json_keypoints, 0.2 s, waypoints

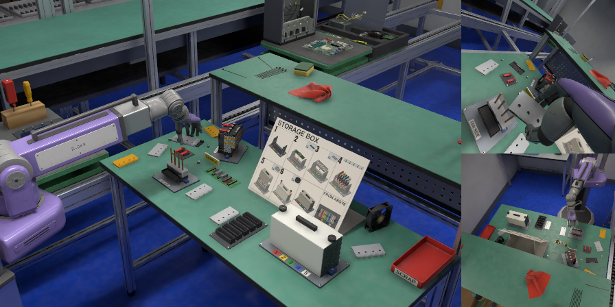R 678 -161 210, 0 1 -100, 99 16 0, 47, tips 15 17 121, 21 79 124, 4 78 122, -13 93 120, -28 93 103. Base. Camera -650 -1228 1165, 72 47 -52, 55 -84 0
{"arm": {"points": [678.2, -162.2, 329.7, 645.2, -166.1, 209.7, 711.0, -155.7, 209.8], "thumb": [14.9, 17.1, 121.4], "index": [20.9, 79.2, 123.5], "middle": [3.7, 78.3, 122.3], "ring": [-12.6, 92.6, 119.8], "little": [-28.0, 92.5, 102.9]}, "base": [0.0, 0.0, 0.000]}

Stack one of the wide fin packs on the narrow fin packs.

{"arm": {"points": [683.8, -139.0, 344.0, 658.8, -137.4, 223.8, 710.8, -137.4, 224.2], "thumb": [15.0, 22.2, 121.2], "index": [20.8, 77.1, 123.5], "middle": [3.7, 75.0, 122.7], "ring": [-12.5, 92.0, 119.8], "little": [-28.0, 92.3, 103.1]}, "base": [-0.1, 0.6, 0.000]}
